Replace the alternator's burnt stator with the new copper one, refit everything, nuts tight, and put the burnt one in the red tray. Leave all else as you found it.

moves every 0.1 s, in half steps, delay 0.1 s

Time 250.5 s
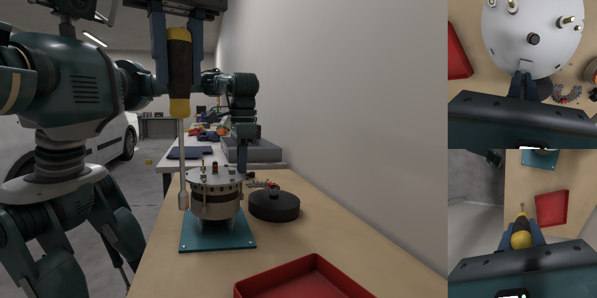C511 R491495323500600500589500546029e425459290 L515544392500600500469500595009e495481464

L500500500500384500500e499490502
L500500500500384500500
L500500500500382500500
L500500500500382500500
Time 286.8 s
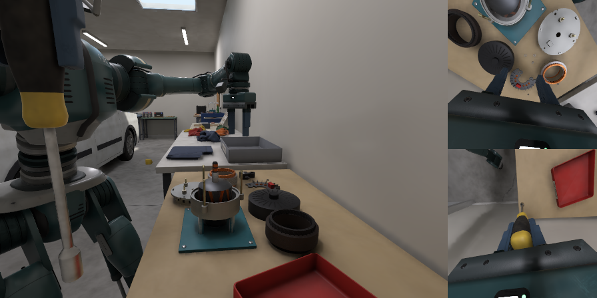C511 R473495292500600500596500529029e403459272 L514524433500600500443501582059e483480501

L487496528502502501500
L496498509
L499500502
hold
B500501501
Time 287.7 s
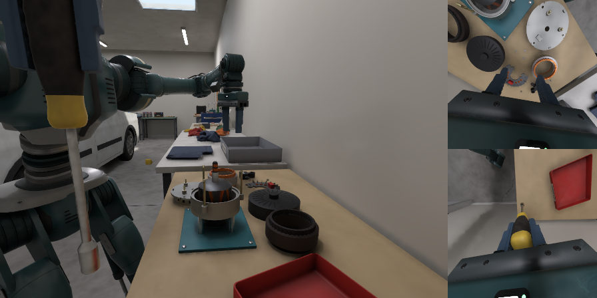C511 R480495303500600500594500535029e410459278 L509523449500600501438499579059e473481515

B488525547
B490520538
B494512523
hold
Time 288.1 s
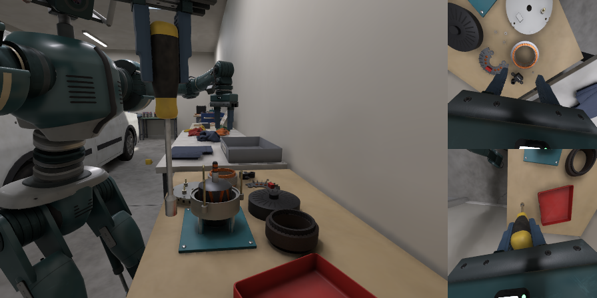C511 R490494324500600499589501546029e424459291 L502523473500600500430500571059e459481533

hold
hold
hold
hold
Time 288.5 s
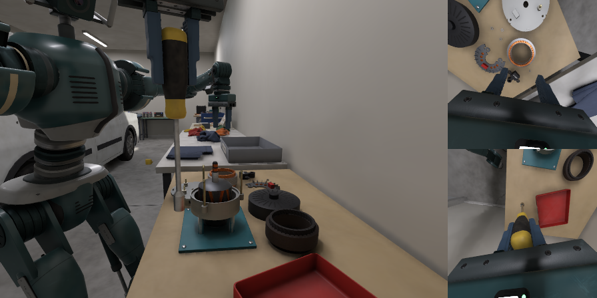C511 R489495323500600500589500545029e423459291 L502523472500600500430500571059e459481532

hold
hold
L500526500
L500556500
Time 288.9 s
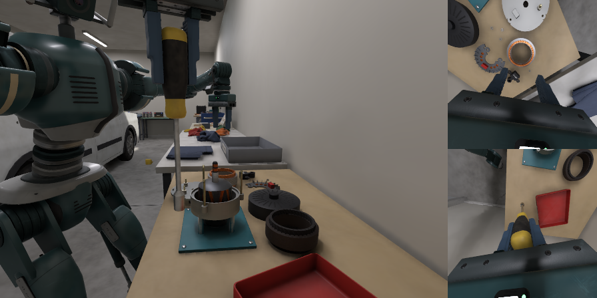C511 R489495323500600500589500545029e424459291 L502524472500600500430500571059e459481533

L500586500
L501606498
L501614498
L502606501
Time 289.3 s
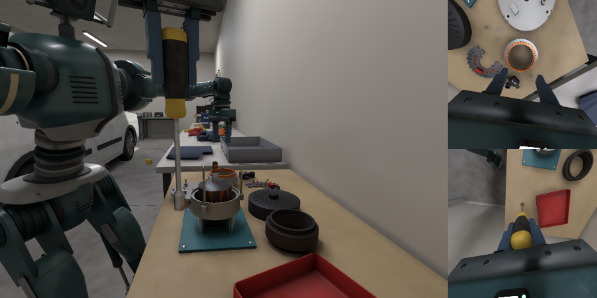C511 R489495323500600500589500545029e424459291 L502543472500600500430499571059e459486533

L500582500
L500556500
L500528500
hold
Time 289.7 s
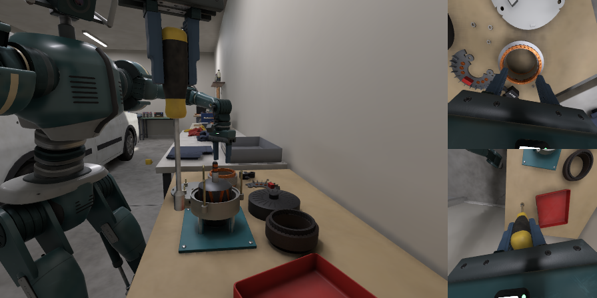C511 R489495323500600500589500545029e424459291 L502559472500600500430500571059e460489532

hold
hold
hold
L504524498
L505548496
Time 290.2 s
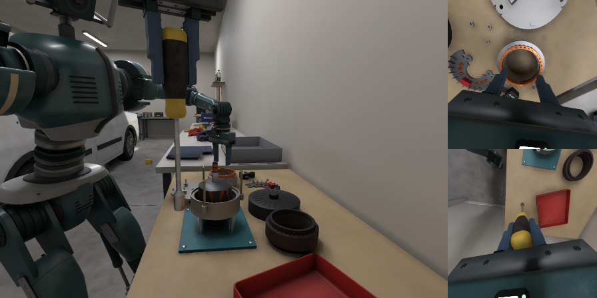C511 R489495323500600500589500545029e424459291 L503560472500600500430500571059e460490532

L504552498e512510491
L503540500500500500513e509502494
L500522500
hold
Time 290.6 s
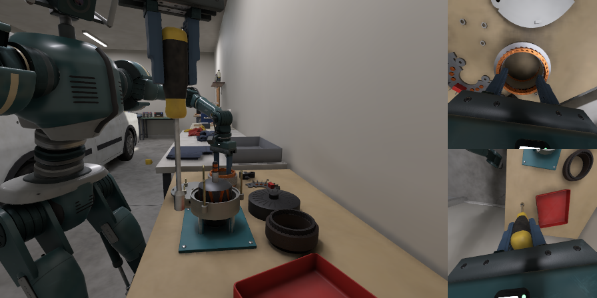C511 R489495323500600500589500545029e424459291 L503570471500600500430499571069e463491530

hold
L500500500498500499500
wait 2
L500496500498500499508
L501492498
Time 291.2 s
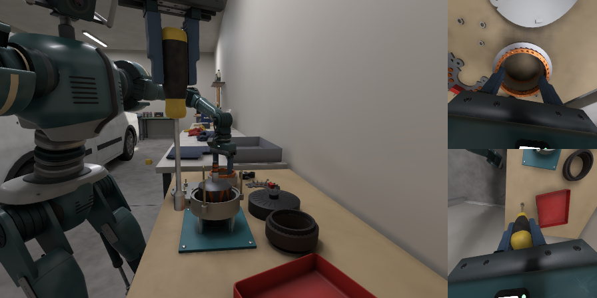C511 R490495323500600500589500545029e424459291 L503570471500600500430499571070e462491530

L501476498
L501454498
L501426498
L500404497
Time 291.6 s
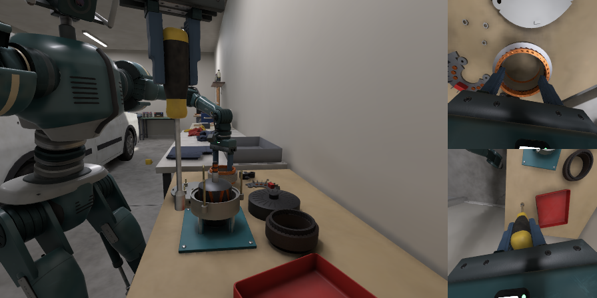C511 R490495323500600500589500545029e424459291 L503560471500600500430500571070e461489531

L500382497
L499368494
L500364477
L498374453500502500500
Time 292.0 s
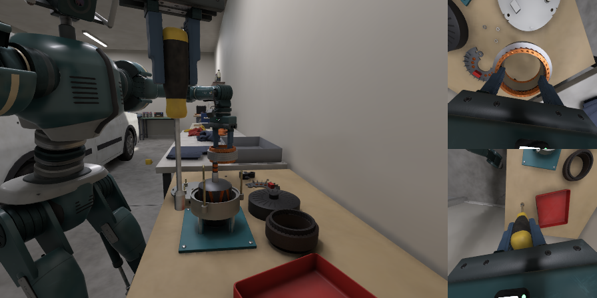C511 R490495323500600500589500545029e424459291 L503537470500600500430500571070e460484532

L496398419500512500500e559468455
L495424391500524497500e576466432
L494454375500530497500e582470414
L493472370500530500500e580474400
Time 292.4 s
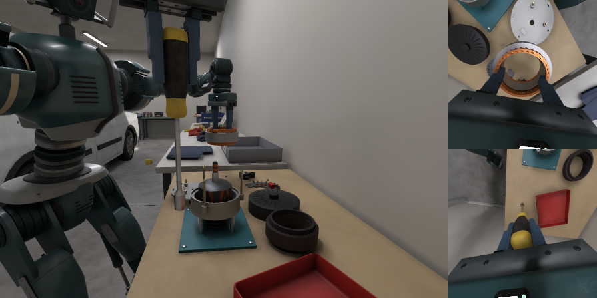C511 R490495323500600500589500545029e424459291 L502521448500600500441500581070e476478518

L492484368500528500500
L491490366498526499500
L491492366498526499500
L491492366498526499500
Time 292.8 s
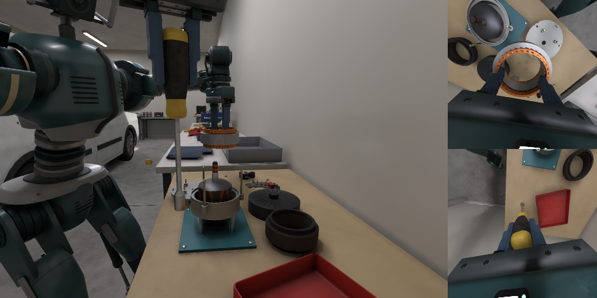C511 R490495323500600500589500545029e424459291 L500520416500600500461500592070e490475493

L492492371500526500500
L493492377500524500500
L494492402498520499500
L497492435498512499500
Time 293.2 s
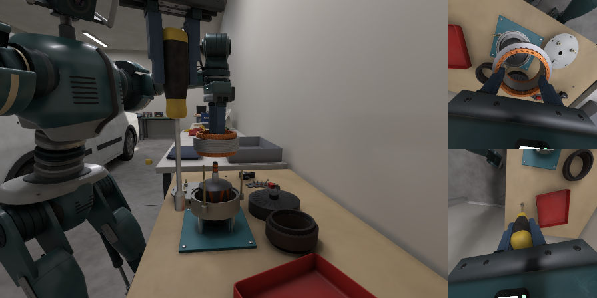C511 R490495323500600500589500545029e424459291 L498520394500600500476500597070e494474469

L500492470498506499500
L500492493
hold
hold
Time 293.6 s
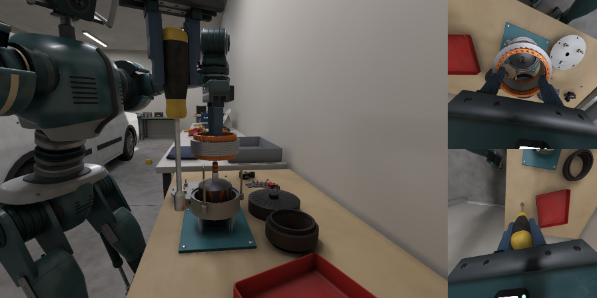C511 R490495323500600500589500545029e424459291 L498520390500600500478500598070e494474465

hold
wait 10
L499496502
L499518502
L497544500
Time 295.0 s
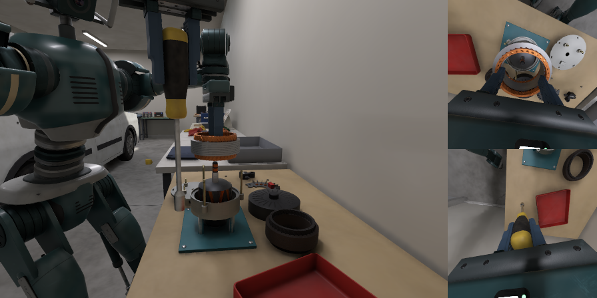C511 R490495323500600500589500545029e424459291 L498521390500600500478500598070e495476465

L497560500e502522504
L499564502
L499554502
L499540502
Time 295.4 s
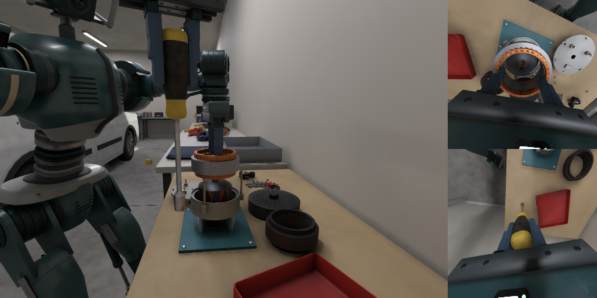C511 R490495323500600500589500545029e424459291 L498536390500600500478500598070e495482466

L500530500
L498526499
L497512500
hold
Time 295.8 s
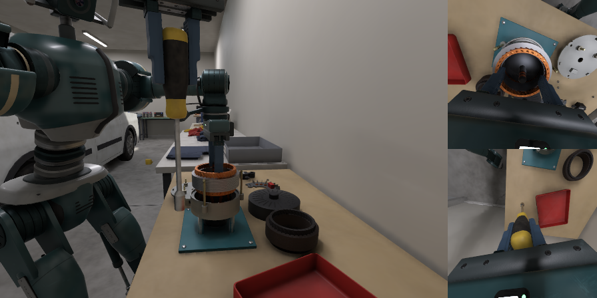C511 R490495323500600500589500545029e424459291 L498544390500600500478500598070e495485466

hold
hold
hold
hold
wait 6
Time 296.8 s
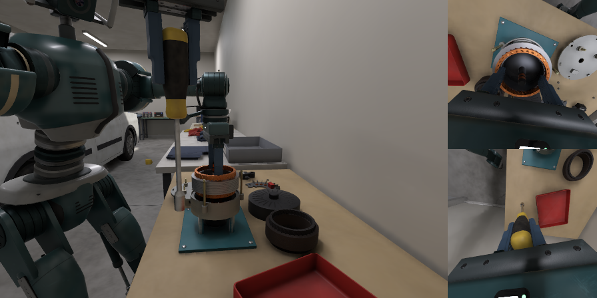C511 R490495323500600500589500545029e424459291 L498544390500600500478500598070e495485466

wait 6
L498502499
L498512499
L499514502
L499510502
L500506500
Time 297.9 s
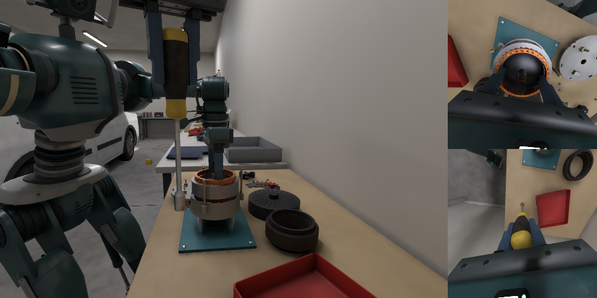C511 R490495323500600500589500545029e424459291 L498548390500600500478500598070e495487466

L500504500
L500506500
L499506502
hold
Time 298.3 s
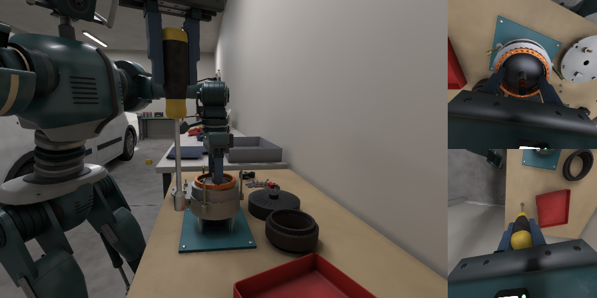C511 R489495323500600500589500545029e424459291 L498550390500600500478500598070e495488465

L499502502500500500500
hold
hold
hold
L499502502498500499490
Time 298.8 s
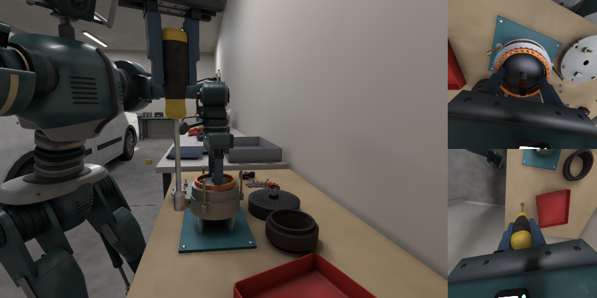C511 R489495323500600500589500545029e424459291 L498550390500600500478500598070e495488465

hold
hold
L499502502500500500500
hold
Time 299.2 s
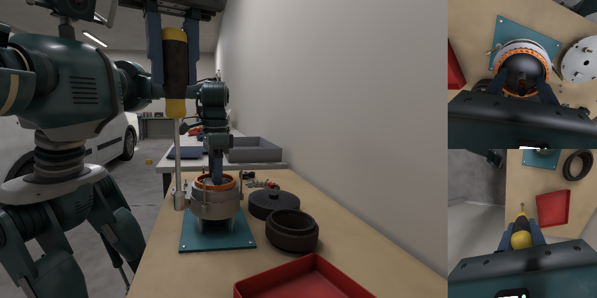C511 R489495323500600500589500545029e424459291 L498550390500600500478500598060e495489466

hold
L498470499
L500436500
L501402506
L494388518500500500476
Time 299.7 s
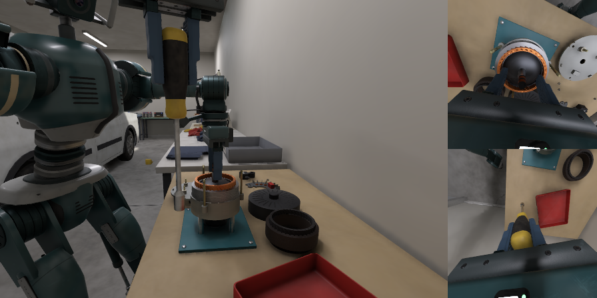C511 R489495323500600500589500545029e424459291 L498542390500600500478500598060e495483466

L487406553500502500500
L481442591500504500500
L478488616502506501500
L474522624500506503500
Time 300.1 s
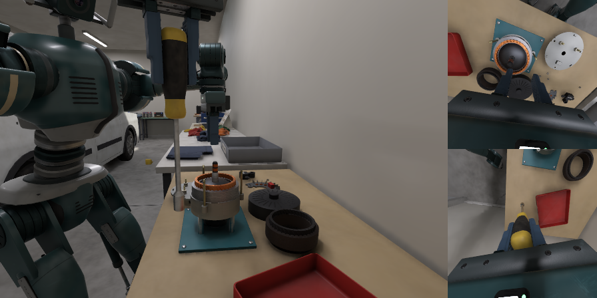C511 R489495323500600500589500545029e424459291 L494525408501600500481500598036e493477483

L474542624500506503500
L475552619502506501500
L476574605502508501500e449528604
L480592583502508501500
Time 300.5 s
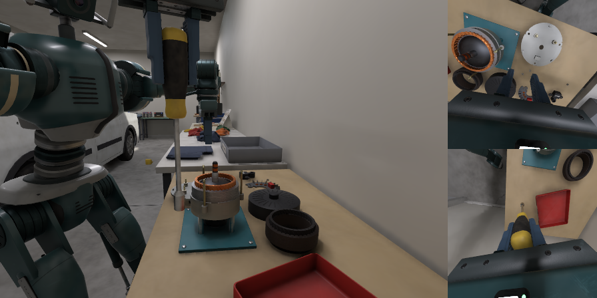C511 R489495323500600500589500545029e424459291 L489536432500600500486500599036e483483508

L489608552502506501500
L495614524500506500500
L500594507
L499564502500502500500
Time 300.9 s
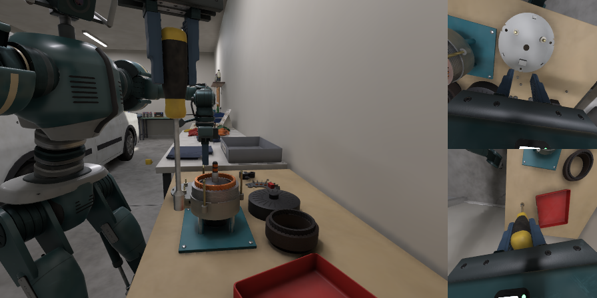C511 R489495323500600500589500545029e423459291 L488557439500600500490500599036e479492514

L500530500
L500510500
hold
hold
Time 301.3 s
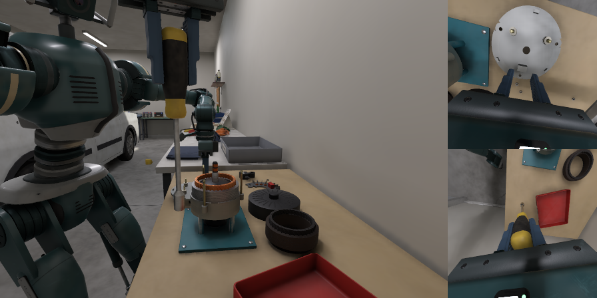C511 R489495323500600500589500545029e424459291 L488563440500600500490500600036e479494514

L501516498501502498500
L501532498
L500540500
L502538501
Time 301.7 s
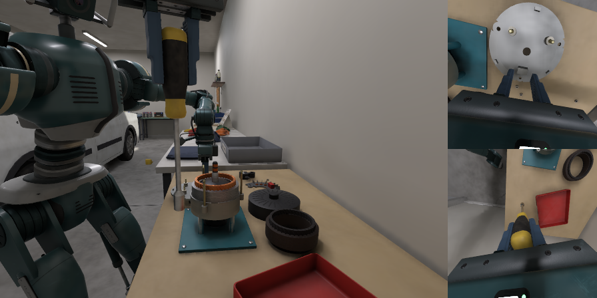C511 R489495323500600500589500545029e424459291 L488568439500600500491500600036e479497512

L502536501
L500530500
L500516500
hold
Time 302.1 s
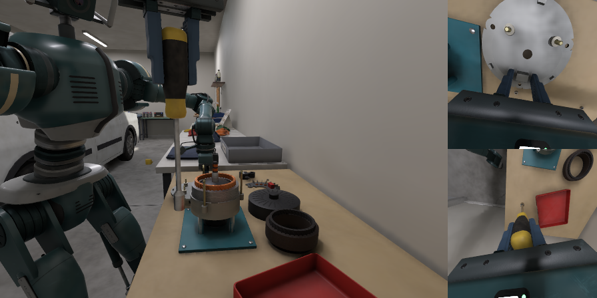C511 R489495323500600500589500545029e424459291 L488574439500600500491500600036e479499512

L500500500
L500500500500500500464
hold
hold
hold
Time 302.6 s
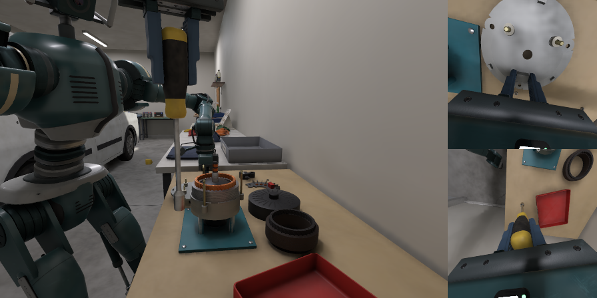C511 R489495323500600500589500545029e424459291 L488574440500600500491500600024e479499512

hold
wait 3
L498470499
L498436499
L501402498e502452511
